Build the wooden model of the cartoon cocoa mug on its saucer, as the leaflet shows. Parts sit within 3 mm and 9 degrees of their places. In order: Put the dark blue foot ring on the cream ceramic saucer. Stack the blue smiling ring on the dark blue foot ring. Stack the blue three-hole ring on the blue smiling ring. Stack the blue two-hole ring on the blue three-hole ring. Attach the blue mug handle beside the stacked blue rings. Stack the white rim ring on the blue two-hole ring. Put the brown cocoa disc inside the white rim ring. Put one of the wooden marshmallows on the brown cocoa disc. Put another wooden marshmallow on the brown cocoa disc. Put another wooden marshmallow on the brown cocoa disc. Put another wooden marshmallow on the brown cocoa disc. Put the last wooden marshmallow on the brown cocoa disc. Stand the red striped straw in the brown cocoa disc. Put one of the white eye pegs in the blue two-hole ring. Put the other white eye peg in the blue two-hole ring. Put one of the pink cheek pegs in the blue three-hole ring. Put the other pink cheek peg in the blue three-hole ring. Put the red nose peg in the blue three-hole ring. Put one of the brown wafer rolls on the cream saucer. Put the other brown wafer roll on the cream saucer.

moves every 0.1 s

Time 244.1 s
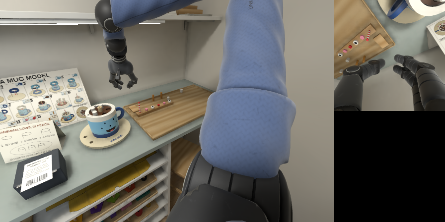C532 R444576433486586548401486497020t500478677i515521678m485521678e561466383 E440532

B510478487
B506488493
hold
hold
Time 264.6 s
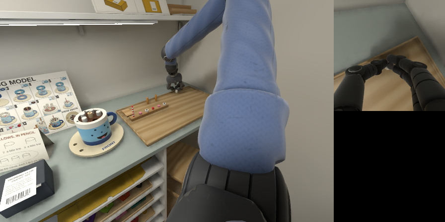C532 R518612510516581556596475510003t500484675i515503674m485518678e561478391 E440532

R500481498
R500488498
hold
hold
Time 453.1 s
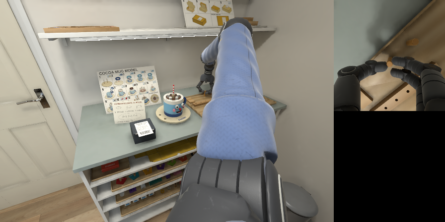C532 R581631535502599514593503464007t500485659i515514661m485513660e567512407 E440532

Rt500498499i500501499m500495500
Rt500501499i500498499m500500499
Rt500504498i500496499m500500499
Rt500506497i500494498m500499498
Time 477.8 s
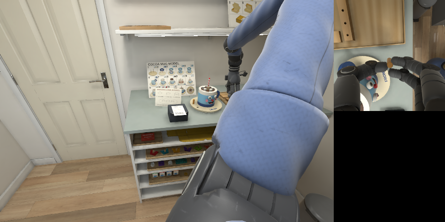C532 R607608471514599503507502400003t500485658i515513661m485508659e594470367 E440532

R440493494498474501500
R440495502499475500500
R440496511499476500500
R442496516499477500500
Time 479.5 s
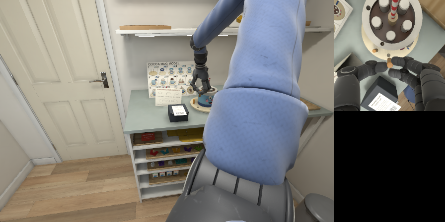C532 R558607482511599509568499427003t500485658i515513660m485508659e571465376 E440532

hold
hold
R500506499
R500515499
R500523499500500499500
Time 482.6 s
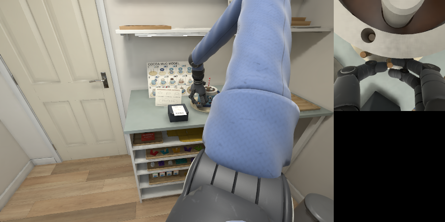C532 R558632482512599510568499427003t500485658i515513660m485508659e573478386 E440532

hold
Rt500502500i500494497
Rt500501500i500498499
Rt500499500i500501500m500501500
Rt500498500i500502500m500503500
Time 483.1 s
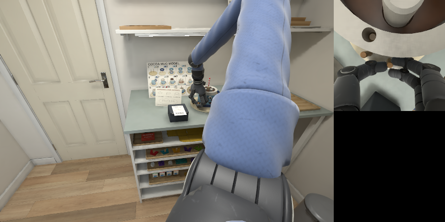C532 R558632482513599511568499427003t500485659i515513660m485508659e573478386 E440532

Rt500496500i500503500m500504500
Rt500496500i500504500m500505500
Rt500496500i500505500m500508501
Rt500498500
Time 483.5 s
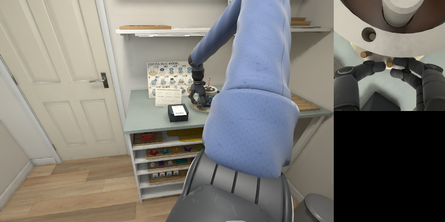C532 R558632482513599511568499427013t500480659i515517661m485514659e573478386 E440532

Ri500502500m500505501
hold
R500496498
R500487498
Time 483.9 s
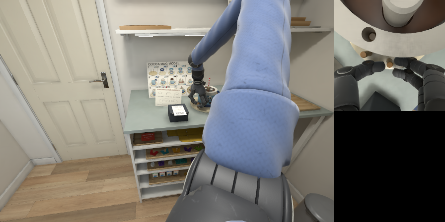C532 R558632482513599511568499427017t500479659i515519661m485518660e573478386 E440532

R501477499
R501473499
R500476498
R500485499
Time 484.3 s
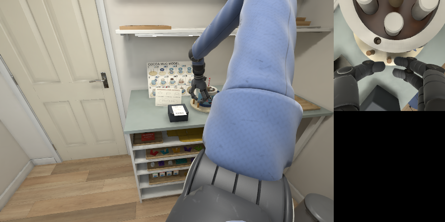C532 R558622482513599511568499427017t500479659i515519661m485519660e573472382 E440532

hold
hold
hold
R498492489t500497500i500503500m500504500
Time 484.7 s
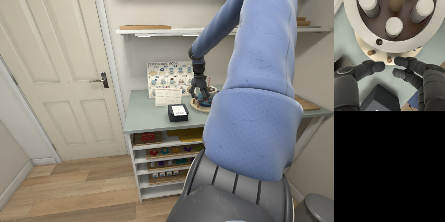C532 R558622482513599510568499427017t500479659i515519661m485519660e572472382 E440532

R494486479t500489500i500512499m500512500
R490480470t500483504i500520507m500520508
R488478466t500482512i500518514m500519514
R490480471t500484516
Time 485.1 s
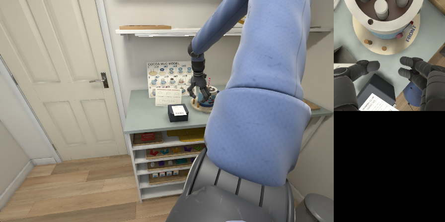C532 R555615471513599511568499427051t500464664i515537668m485537668e574464373 E440532

R493486479t500490511i500505507m500506507e508496491
R496493488t500495505i500505504m500505504e509504499
Rt500498502e504505504
Rt500499500
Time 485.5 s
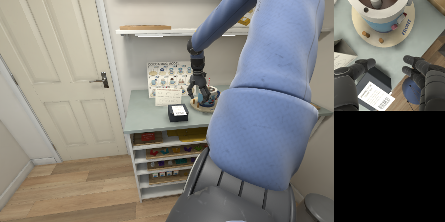C532 R553611466513599511568499427068t500454675i515544675m485544675e577462370 E440532

hold
hold
hold
hold
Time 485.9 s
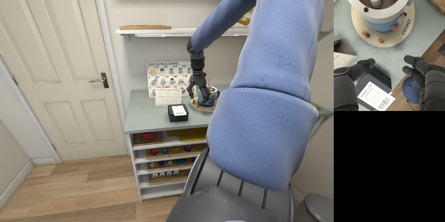C532 R553611466513599510568499427070t500453675i515546676m485546676e577462370 E440532

hold
R508501501505496502500
R515503503510491504500
R523504504515488506500e529499479
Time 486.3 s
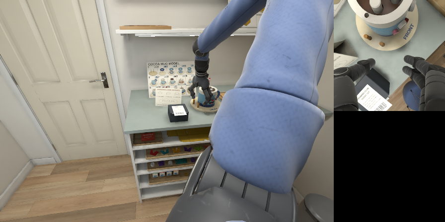C532 R556613467509598518572506431070t500453675i515546676m485546676e583462366 E440532

R527506504519486507500e524495476
R528506505521484507500e534503476
R528506505521484508500e550516477
R530508506520485508500e558526478
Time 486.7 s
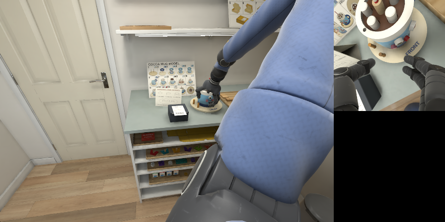C532 R568616471489588547584533457070t500453675i515546676m485546676e597462355 E440532

R527507505518487507500
R520506504515489505500
R511502502510493503500
R504500500
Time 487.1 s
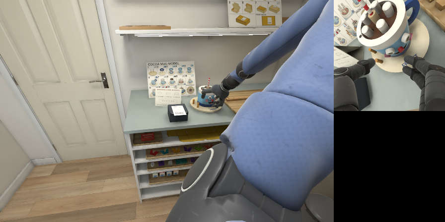C532 R575618474477577559586545475070t500453675i515546676m485546676e613471349 E440532

hold
hold
hold
hold
hold
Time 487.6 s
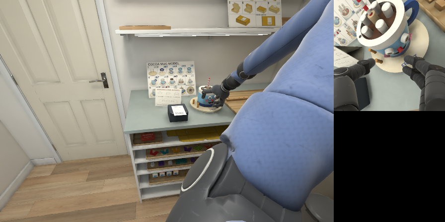C532 R575618474476577560586545476070t500453675i515546676m485546676e614471348 E440532

R498499500
hold
hold
R500498499
hold
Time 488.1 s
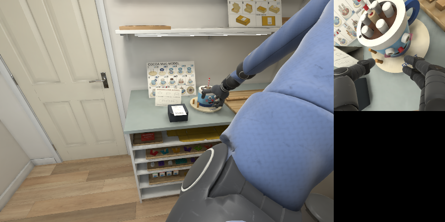C532 R575618474476577560586545476070t500453675i515546676m485546676e614471349 E440532

R500496497
R503490491
R506481483
R509472475
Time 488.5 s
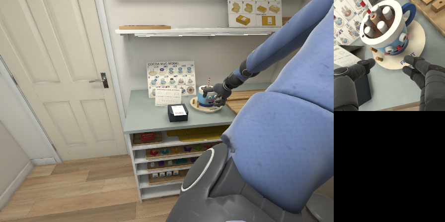C532 R577613469477576560586545476070t500453675i515546676m485546676e614468344 E440532

R511469471
R510473475
R507482483e507496481
R504490492
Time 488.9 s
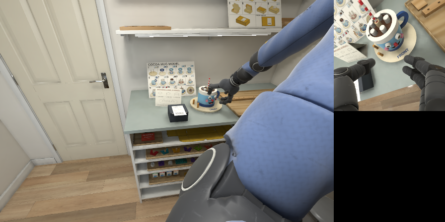C532 R581603461477576560586545476070t500453675i515546676m485546676e615461331 E440532

hold
hold
hold
hold
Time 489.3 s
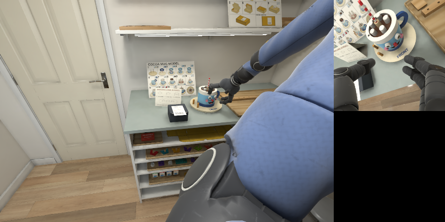C532 R581603460476576560586545476070t500453675i515546676m485546676e615461329 E440532

hold
R498498499e508508502
R498498499e511511500
Re508508502
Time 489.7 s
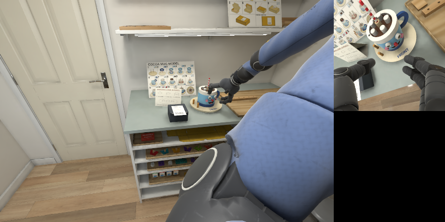C532 R580603460476576560586545476070t500453675i515546676m485546676e618462328 E440532

hold
hold
hold
hold
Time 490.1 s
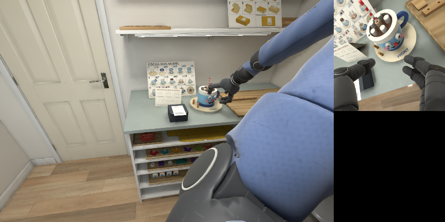C532 R580603460476576560586545476070t500453675i515546676m485546676e618462328 E440532

hold
hold
hold
hold
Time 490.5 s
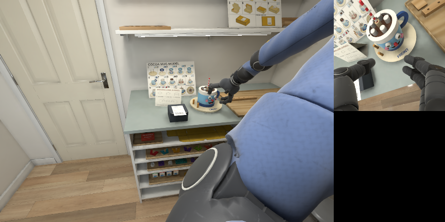C532 R580603460476576560586545476070t500453675i515546676m485546676e618462328 E440532

done
